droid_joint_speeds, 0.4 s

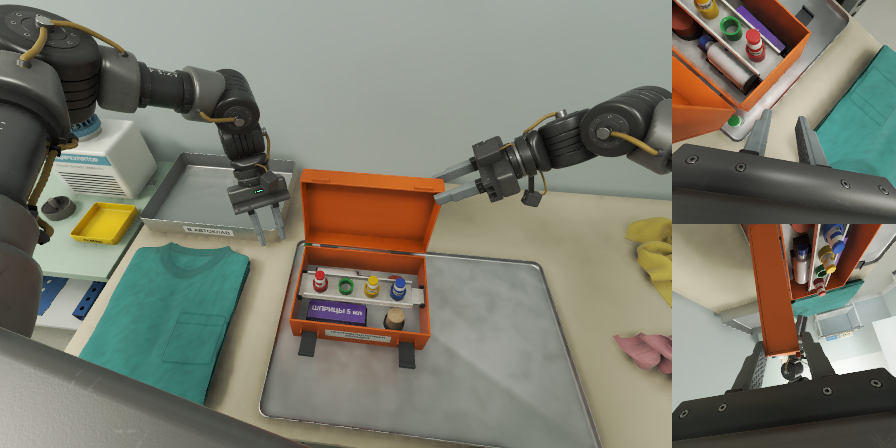R joints 88 23 -96 70 -43 43 54, 607 -28 260, -18 80 -57, -98 -19 4, 44. L joints 98 36 -126 86 -59 38 1, 487 281 140, -38 -33 -87, -66 75 0, 31. Torso joints 777. Base. Camera 125 24 689, 61 19 -77, 30 -95 0

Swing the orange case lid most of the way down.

[-0.31, 0.64, 0.20, 1.36, 0.43, -1.14, -0.29, 0.57, 0.00, -0.01, -0.01, -0.02, 0.00, 0.01, -0.01, 0.72, 0.000, 0.000, 0.000, 0.000]
